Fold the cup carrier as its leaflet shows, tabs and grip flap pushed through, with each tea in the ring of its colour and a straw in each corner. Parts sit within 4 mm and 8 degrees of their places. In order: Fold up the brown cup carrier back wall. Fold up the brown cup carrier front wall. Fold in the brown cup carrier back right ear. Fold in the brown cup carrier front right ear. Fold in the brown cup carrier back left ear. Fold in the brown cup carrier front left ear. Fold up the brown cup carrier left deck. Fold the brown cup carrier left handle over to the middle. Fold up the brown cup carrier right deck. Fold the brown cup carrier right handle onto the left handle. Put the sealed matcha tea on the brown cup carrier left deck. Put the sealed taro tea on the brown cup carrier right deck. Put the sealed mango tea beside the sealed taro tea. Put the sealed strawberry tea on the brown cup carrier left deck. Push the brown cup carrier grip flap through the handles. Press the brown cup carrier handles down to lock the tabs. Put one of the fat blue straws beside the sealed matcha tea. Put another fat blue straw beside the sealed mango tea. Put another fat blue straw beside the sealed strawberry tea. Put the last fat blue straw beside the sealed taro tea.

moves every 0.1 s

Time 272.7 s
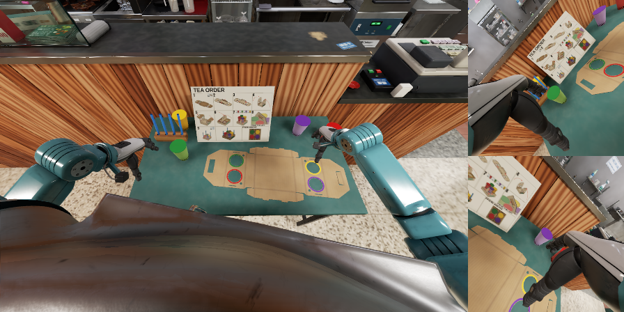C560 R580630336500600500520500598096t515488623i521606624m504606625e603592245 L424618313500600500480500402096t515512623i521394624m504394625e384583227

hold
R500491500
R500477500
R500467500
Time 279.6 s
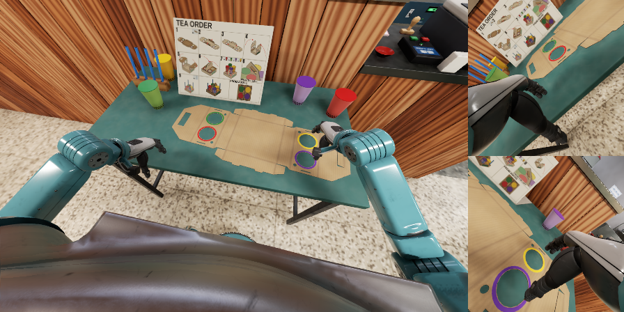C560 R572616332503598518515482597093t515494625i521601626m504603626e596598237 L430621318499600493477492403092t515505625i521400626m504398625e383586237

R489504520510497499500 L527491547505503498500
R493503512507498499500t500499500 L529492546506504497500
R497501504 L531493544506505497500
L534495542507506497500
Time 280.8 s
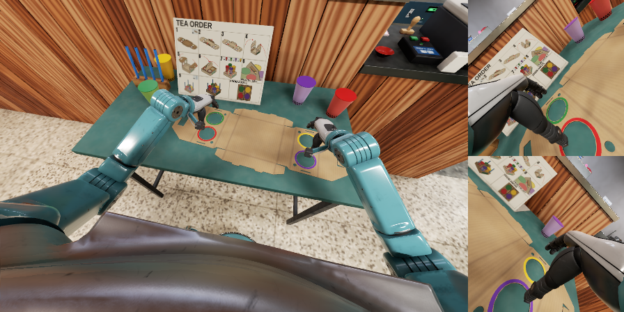C560 R569617337504597526513474596094t515492624i521601626m504601626e593599237 L474617367511597522455524414094t515508624i521399625m504399625e413596281

hold
L501500500501500499500
hold
hold
hold
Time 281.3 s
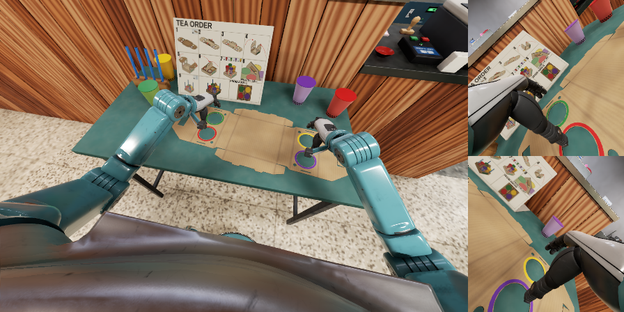C560 R569617337504597526513474596094t515492624i521601626m504601626e593599237 L475617367512597523455526415094t515508624i521399625m504399625e415596281

R500512499 L500512500
R500522498 L500523499
R500524499 L500524499
R500519500 L500518499
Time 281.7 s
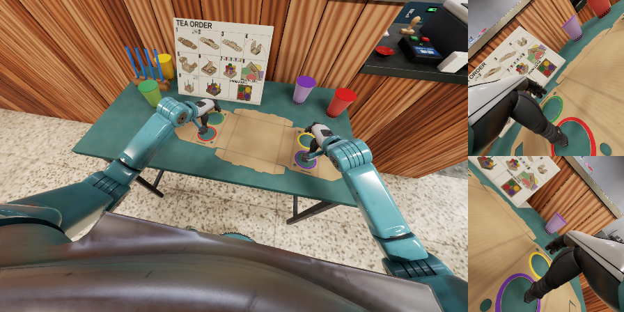C560 R570624336504597525513474596094t515492624i521601626m504601626e592601235 L475624367512597523455526415094t515508624i521399625m504399625e415598279

R500515500 L500515499
R500512499 L500513500
R500508499 L500509500t500499500
hold
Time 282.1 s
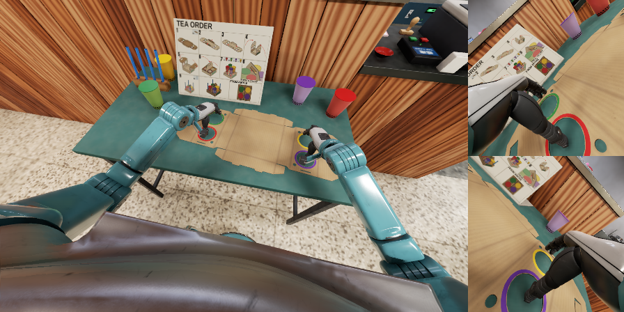C559 R570627337503597526513474596093t515493625i521601626m504601626e592601235 L475627368512597523455526415095t515508624i521399625m504399625e416599279

hold
hold
R499505497 L499505497t500498501
R498502494t501500500 L498503494
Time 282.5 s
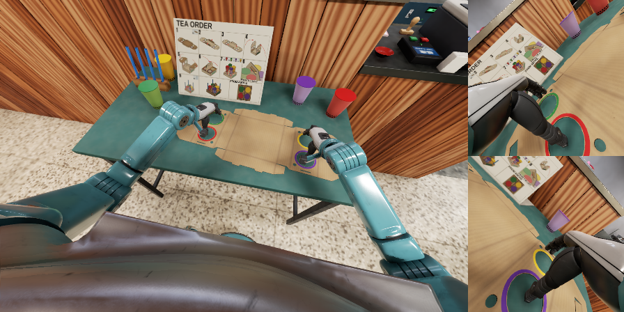C559 R569627336503597525513475596092t514494625i521601626m504601626e592601235 L475627367511597522455525414093t515507624i521399625m504399625e416598279

R498502488501501500500 L497502488
R497502483t501497499 L496502483
R497502482501500500500t501496499 L496502480t501503499
R497502484501499499500 L496502480500499500500
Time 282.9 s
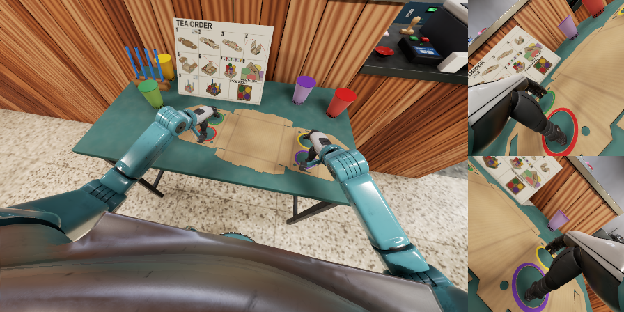C560 R568627330503597525513475596092t515494625i521601626m504601626e592602229 L474627361512597523455526415091t514505625i521399625m504399625e413600273

R498502484500498499500t501496499 L495503477500498500500t502504499
R498502483500497500500 L494503474500497500500
R497502482500497500500 L494503472500497500500t502504499
R497502483500497500500t500497499 L494502473500497500500
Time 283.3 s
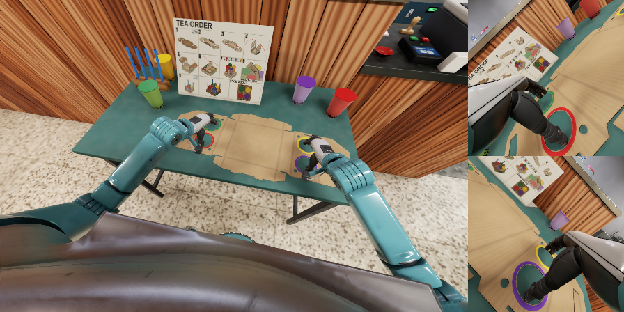C560 R567627323503597525510475596094t516492624i521601626m504601626e594601223 L471627350511597523458525413093t515506625i521399625m504399625e409602265

R497502483500497500500 L494502473500496500500t501504499
R497502483500496500500e510494484 L494502473500496500500
R497502483500496500500e510494484 L494502472500497500500
R497502483500497500500e507495485 L494502473501497500500
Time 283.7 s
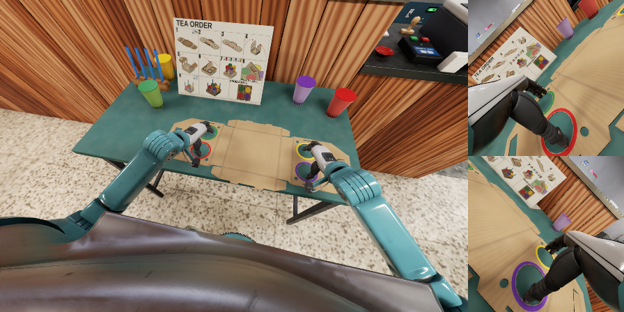C560 R566627317501597525505475597094t516492624i521601626m504601626e598599217 L469627339510597523462525411095t515509624i521399625m504399625e407603254

R497502486500498500500 L495502478t501501500
R498501490t499499500 L497502485500498500500
R500497499500499500500 L499497496
R501491506 L502491504t500501500
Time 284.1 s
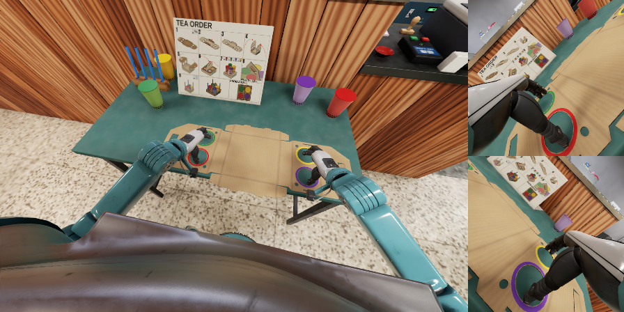C560 R565627312501597525503475597095t515491624i521601626m504601626e599598214 L468627333509597524464526410095t516509624i521399625m504399625e406604248

R497483512t500501500 L507483509t500499500
R493478513t500502501 L511479509t499498500
R491478513 L513478509
R491480511 L513480507
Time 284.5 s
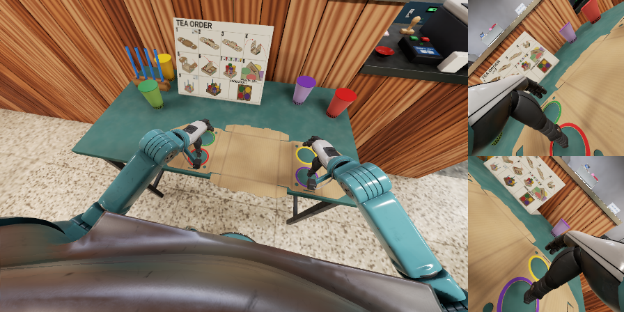C560 R563618318501597525503475597094t515492624i521601626m504601626e598599222 L472618337509597524464526410095t515508624i521399625m504399625e410604255

R494487507 L508488504
L503496501
hold
L500500500
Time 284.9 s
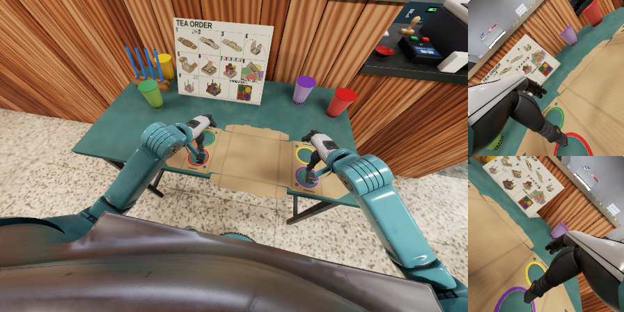C560 R561615320501597525503475597093t515493624i521601626m504601626e597599225 L474615338509597524464526410093t515507624i521399625m504399625e412605258

Lt501501500
Lt500501500
hold
Li499500500m500506500
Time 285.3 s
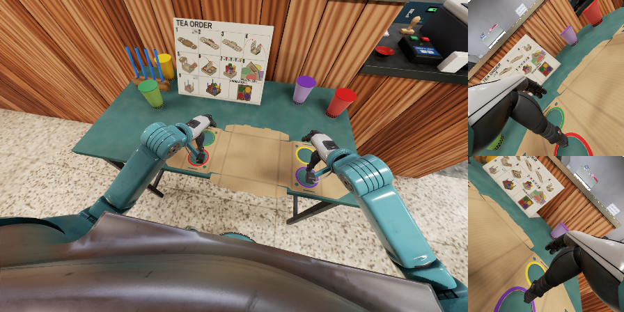C560 R561615320501597525503475597093t515493624i521601626m504601626e597599225 L474615338509597524464526410094t515508624i521399625m504399625e412605258

Lt500501499i497498499m500528494
Lt500503499i495497499m501550472
Lt500504499i495496499m502547457
Lm503526462
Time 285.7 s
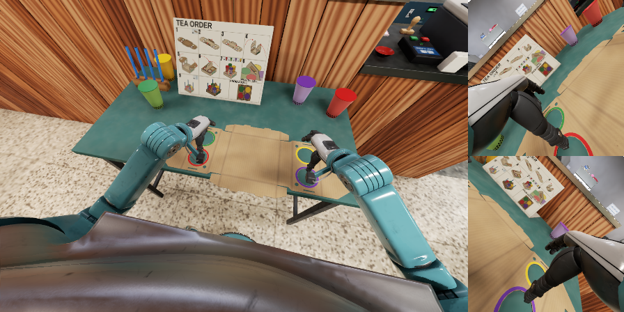C560 R561615320501597525503475597093t515493624i521601626m504601626e597599225 L474615338509597524464526410074t515511623i516395624m505449599e412605258

Lm501508479
Lm500503492
Lm500501494
hold
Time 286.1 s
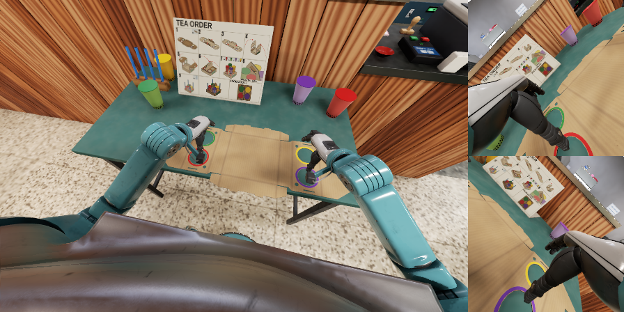C560 R561615320501597525503475597093t515493624i521601626m504601626e597599225 L474615338509597524464526410071t515512623i515396624m506457575e412605258

Rt500499500i499501500m500494500
Rt500498499i497502499m500471493
Rt500496499i495503499m501450472
Rt500496499i495503499m502453457
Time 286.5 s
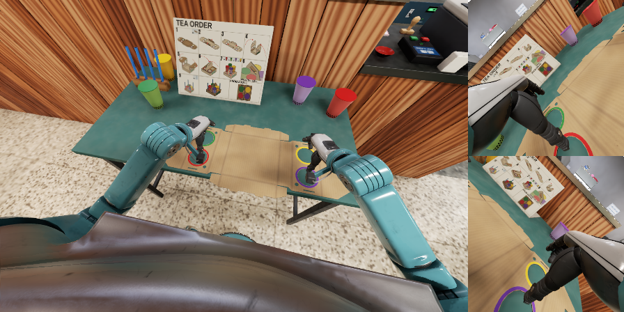C560 R561615320501597525503475597079t515491624i518601625m504569616e597599225 L474615338509597524464526410071t515512623i515396624m506457574e412605258

Rt500497499m502474462
Rm501492479
Rm500497492
Rm500500495
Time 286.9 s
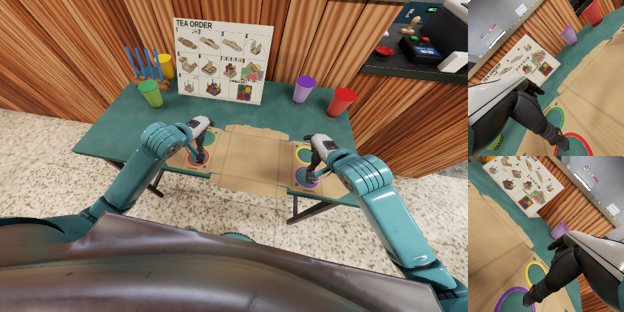C560 R561615320501597525503475597071t515488623i515605624m506543578e597599225 L474615338509597524464526410071t515512623i515396624m506457574e412605258

hold
R499500501t500506502i500494502 L501500499t500499501i500503501
R496502511496498500500t500512502i500487502 L507500490500502500500t500494501i500508501
R491505524491497499500t500515500i500484498 L516501478501504499500t500489501i500513501
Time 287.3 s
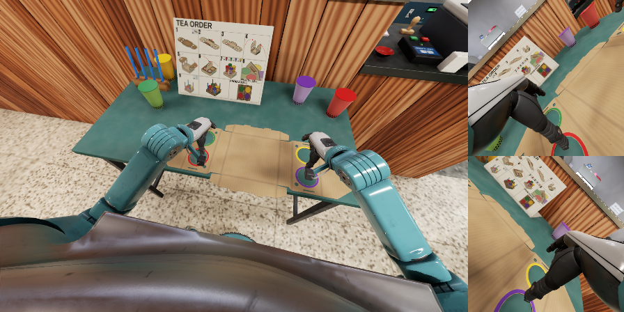C560 R560616323500598522501478598058t515496625i515595626m506544575e597599228 L476615335510597524463526411065t515509624i515403626m506457574e412605258

R487507534487495499500i500488495 L523503469502505499500t500487501
R485507538486494499500t500508494i500491488 L528504463502506499500t500489501i500505498
R485506539485494499500t500509489i501490485 L530506460502506499500i500506490
R485506539485494499500t501511484i500496492 L530509460501507499500t500498497i500511483
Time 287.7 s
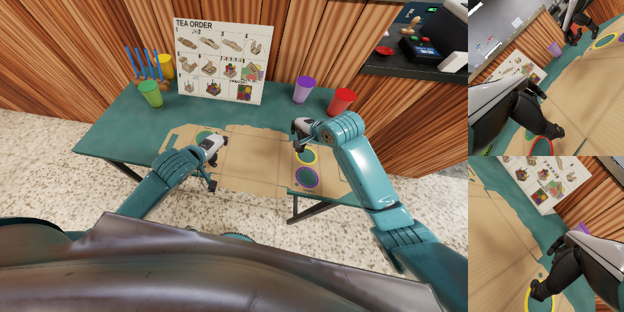C560 R554619338501600500493500600036t515511617i516579611m506544575e589596251 L488617319513596526456529415045t515496625i515416621m506457574e416608248

R485507540485494499500t500504491i500497494 L529512460501507499500t500495493i501510484
R484508540486494499500t500504493i500498497 L529514461502507499500t500491485i500502492
R485507537487495499500t499502500i500497499m500500499 L526515465502506499500t500490484i500501497
R487506533488496499500t500500499i500500499 L522514470501505499500t500493494i500502499
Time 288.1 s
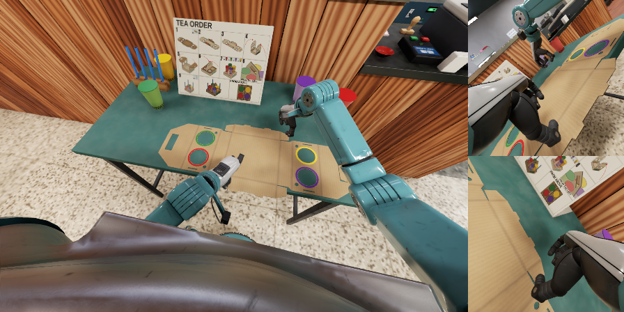C560 R548622353504598479485522596030t515516609i516577608m506544574e578585272 L499623303517595527448532421031t516485610i516422608m506457574e420608235

R492504521492497499500t500501498i500500499 L514509481t500494504i501509497m500500498
R497502508i500500499 Lt500501501i500500499m500499500
Lt500499497i500501500
L500500500t500501494i499496501m500500501
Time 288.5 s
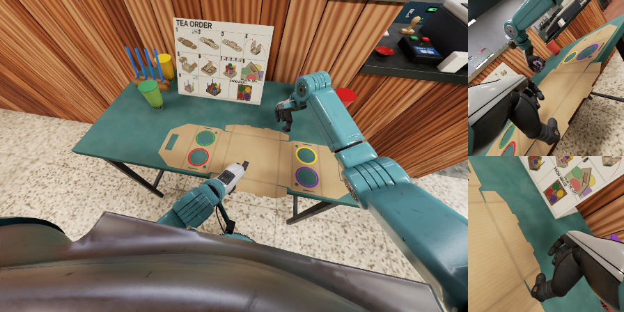C560 R546623357505596474483526595029t516517607i516577607m506544574e572579279 L502625300518595527447532421028t516483610i516425607m506456574e421608232

Lt500500495
hold
hold
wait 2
R500505500 L500507501
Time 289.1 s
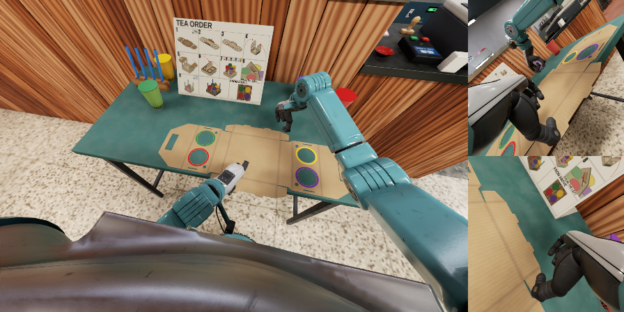C560 R546623357505597474483526595029t516517607i516577607m506544574e572580279 L502625300518595527447532421029t516483607i516423607m506457574e421608232

R500511500 L500514501
R500514500 L500515501
R500513500 L500512500
R500513499 L500509500
